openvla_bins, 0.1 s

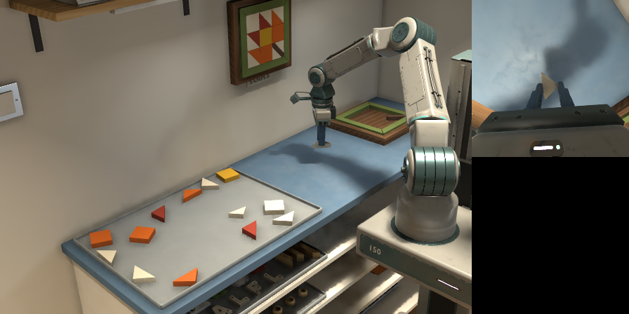R 281 -58 1976, 5 89 44, 2 -45 89, 30. Base. Camera 918, -5 -90 -44

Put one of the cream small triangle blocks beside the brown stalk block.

128 128 128 128 128 128 60 126 128 128
